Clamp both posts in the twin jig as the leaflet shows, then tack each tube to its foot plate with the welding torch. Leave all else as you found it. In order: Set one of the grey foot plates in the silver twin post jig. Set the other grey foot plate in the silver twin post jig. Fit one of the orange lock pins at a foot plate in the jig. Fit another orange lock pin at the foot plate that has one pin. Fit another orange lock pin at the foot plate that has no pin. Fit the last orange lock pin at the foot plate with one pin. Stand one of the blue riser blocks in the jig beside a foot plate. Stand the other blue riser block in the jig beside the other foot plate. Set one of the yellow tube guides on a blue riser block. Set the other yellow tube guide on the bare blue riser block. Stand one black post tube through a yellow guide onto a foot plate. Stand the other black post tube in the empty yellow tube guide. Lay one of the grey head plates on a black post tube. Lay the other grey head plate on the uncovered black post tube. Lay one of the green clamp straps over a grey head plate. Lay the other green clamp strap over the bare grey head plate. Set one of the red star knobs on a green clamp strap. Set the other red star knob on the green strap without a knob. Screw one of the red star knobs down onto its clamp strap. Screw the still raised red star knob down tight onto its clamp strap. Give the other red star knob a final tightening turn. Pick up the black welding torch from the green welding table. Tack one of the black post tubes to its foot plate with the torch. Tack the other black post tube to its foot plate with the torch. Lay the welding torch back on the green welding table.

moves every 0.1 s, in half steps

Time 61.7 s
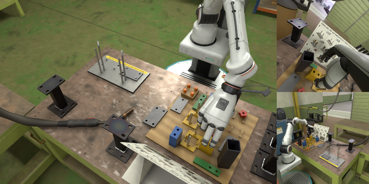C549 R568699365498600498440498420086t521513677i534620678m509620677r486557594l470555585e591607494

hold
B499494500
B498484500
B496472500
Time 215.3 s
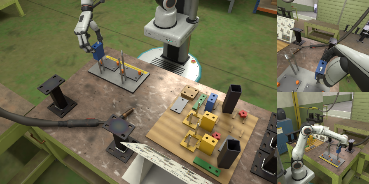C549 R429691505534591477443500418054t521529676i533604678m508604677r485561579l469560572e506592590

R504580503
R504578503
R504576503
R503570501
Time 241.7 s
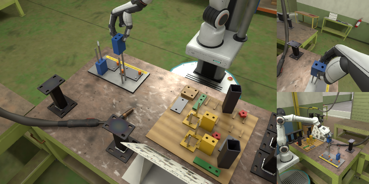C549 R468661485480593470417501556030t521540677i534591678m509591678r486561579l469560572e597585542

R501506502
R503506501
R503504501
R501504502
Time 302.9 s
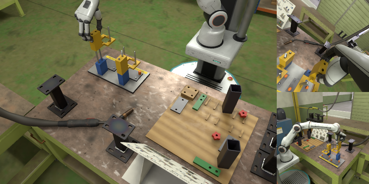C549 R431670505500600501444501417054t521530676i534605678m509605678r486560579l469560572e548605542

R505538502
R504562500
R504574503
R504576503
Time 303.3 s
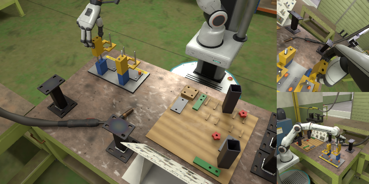C549 R431682505500600502444501417054t521530676i534605678m509606678r486560579l469560572e547606542

R505570502
R505552502
R506534504t502529493i499485497m499485496
R506516504
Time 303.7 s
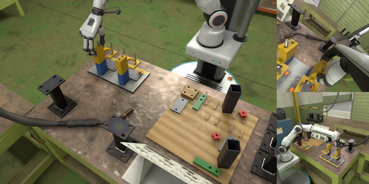C549 R431695505500600502443501418054t521530676i534605678m509606678r486560579l469560572e546607542

hold
hold
R505502502500500500500t502522495i499488498m500488497
Rt501507499i500496500m500496499
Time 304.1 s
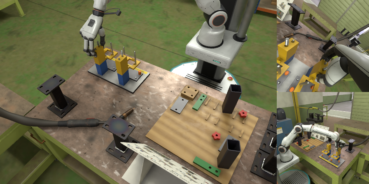C549 R431696505499600501443501418054t521531676i534606678m509606678r486560579l469560572e546607542

Rt500499500i500501500m500501500
Rt500499500i500501500m500501500
Rt500498500i500501500m500501500
Rt500498500i500502500m500502500
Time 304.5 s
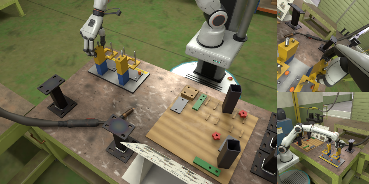C549 R431696505499600501443501418058t521529676i534609678m509609678r486560579l469560572e546607542

R503500501t500493500i500505500m500505500r500499502l500499502
Rt500491500i500508499m500507499r500496504
Ri500505499m500505499r500498508l501497507
Rt501497500i500501500m500500499r500499506l502496506
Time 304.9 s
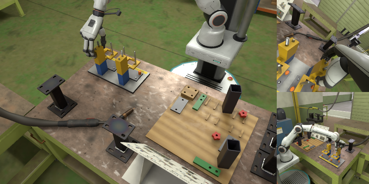C549 R431696505500600501443501418074t520520676i534616678m509616678r486557584l469558575e545608542

Ri500497500m500498500r500500504l501498507
Rr500500503l500499505
Rr500500503l500501504
Rr500500503l501500503
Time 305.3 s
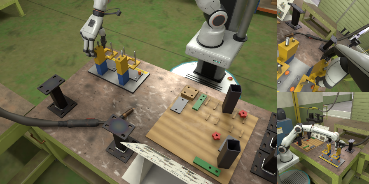C549 R431696505500600502443501418072t521520676i534613678m509614678r486557590l469555583e545608542

Rr500500503
Rr500500503
hold
hold
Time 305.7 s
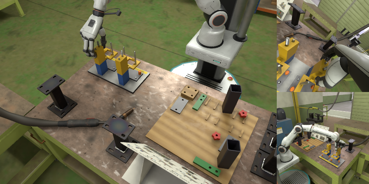C549 R431696505500600502443501418072t521520676i534613678m509614678r486557593l470555585e545608542

hold
hold
hold
hold
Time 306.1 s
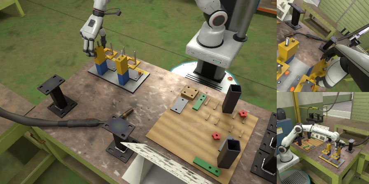C549 R431696505500600502443501418072t521520676i534613678m509614678r486557593l470555585e545608542

hold
hold
hold
hold
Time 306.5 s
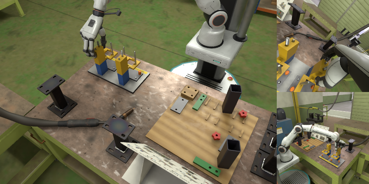C549 R431696505500600502443501418072t521520676i534613678m509614678r486557593l470555585e545608542

hold
hold
hold
hold
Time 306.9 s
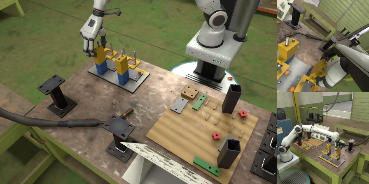C549 R431696505500600502443501418072t521520676i534613678m509614678r486557593l470555585e545608542

hold
hold
hold
R503494501
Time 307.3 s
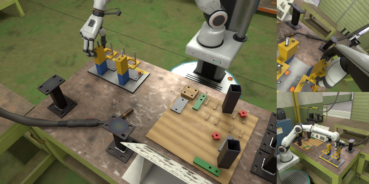C549 R431696505500600502443501418072t521520676i534613678m509614678r486557593l470555585e545608542

R503478501t500502500i500499500m500499500
R504462498t500509499i499496500m500496499r500500498l500500498
R509458491t500502500i500499500m500499500r499500500l500500499
R518462482t500509500i499495500m500495500r500500498l500500498
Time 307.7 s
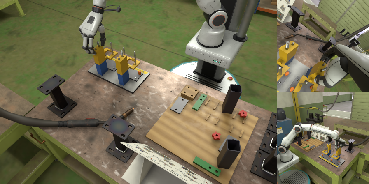C549 R432690505500600501443501418064t521525676i533610678m509611677r486557592l470555584e547606542

R533462464t500496501i500501501m500500501r500500502l500500501
R550462447502502499500i500501500
R561460434
R567458427t500498500
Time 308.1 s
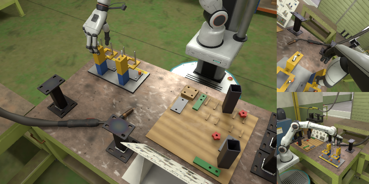C549 R439684496500600502443502418067t521523677i533611678m509611678r486557594l469555584e556600539

R569458424500502500500
R569460424499504498500
R569460424499504498500
R569462424498506496500
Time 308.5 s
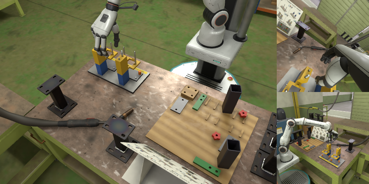C549 R456674478500600502440502420068t521522677i533611678m509611678r486557594l469555585e569593535

R572466424496510497500
R572472424496512495500
R574480424493514495500
R572490424491518495500
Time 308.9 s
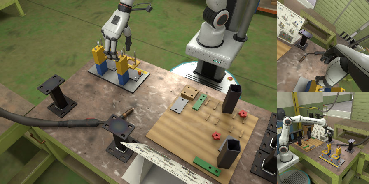C549 R472669461503600499433501426068t521522677i534611678m509611678r486557594l469555585e580589534

R574496424491518495500
R574502424493516495500
R576506423493514495500
R575506425494512496500
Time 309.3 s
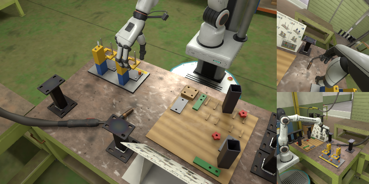C549 R489669445506600493424500435068t521522677i534611678m509611678r486557594l469555585e588587534

R577504425494510496500
R576504423496508495500
R576506423496506497500
R574506424496506497500
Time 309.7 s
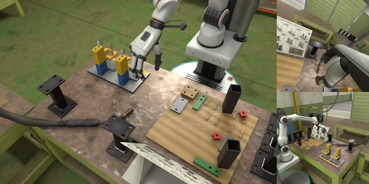C549 R505671428508599490420500441068t521522677i534611678m509611678r486557594l469555585e592587533

R576506423496508495500
R574504424496510495500
R576506423496510497500
R577506425495510498500
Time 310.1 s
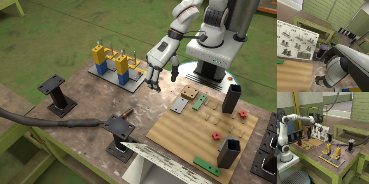C549 R522672411509599487415501447068t521522677i534611678m509611678r486557594l469555585e593588527

R577504425494512496500
R576504427494516496500
R577506425494520496500
R577508426492522497500
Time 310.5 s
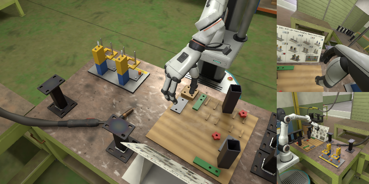C549 R539674394509598482409501458068t521522677i534611678m509611678r486557594l469555585e595590519

R576510427491526495500
R578510428489530496500
R580514427487532497500
R577518431488532499500
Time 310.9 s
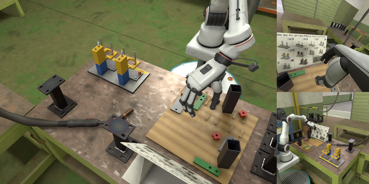C549 R556676378506596473402500479068t521522677i534611678m509611678r486557594l469555585e599594507

R576524432488532499500
R576528432487530500500
R574532433487530500500
R572536433487528500500
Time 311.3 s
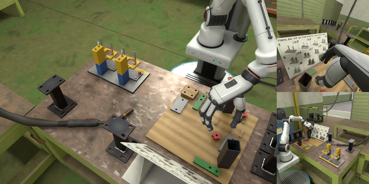C549 R572682363498593464400500503068t521522677i534611678m509611678r486557594l469555585e605605490

R561536443488522499500
R546534457488516499500
R526528476493510499500
R512526492
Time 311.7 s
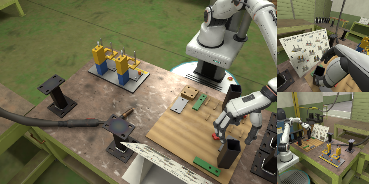C549 R583690352493591459402500517068t521522677i534611678m509611678r486557594l469555585e611616479

R500514500
hold
hold
hold
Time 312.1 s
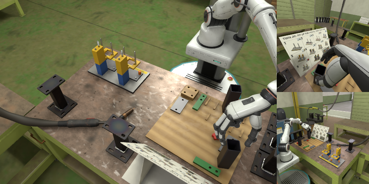C549 R583692352493591458401501517068t521522677i534611678m509611678r486557594l469555585e611616479

hold
hold
R497496504
R495496504
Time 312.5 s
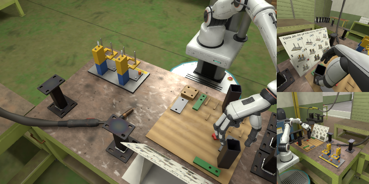C549 R583692352493591458401501517068t521522677i534611678m509611678r486557594l469555585e611616479

hold
hold
hold
hold
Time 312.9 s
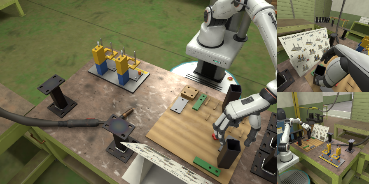C549 R582692352494591458401501517068t521522677i534611678m509611678r486557594l469555585e611616479

hold
R501512502498502501500t500502500m500499500
R501528502498504501500t501508499i500497500m500496499r500500498l501500499
R501534502t500502500i500499501m500499500r500500499l501500500
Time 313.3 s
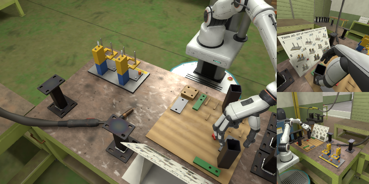C549 R582695352493590458402501518065t521524677i534611678m509610678r486557594l470555584e611617478

R498528501t500507499i500496500m500496499r500500498l501500498
R498524501500502500500t499497500i500499500m500501500r500500501l500500501
R499522503l500500501
R499512503i500501500
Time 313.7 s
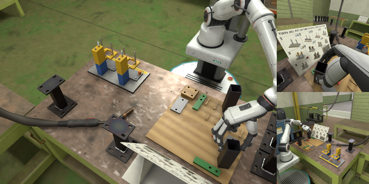C549 R582701352492590458402501520061t521525676i533608678m509609677r486557594l470555584e611619476

hold
hold
hold
Rt500505500i500496500m500496500
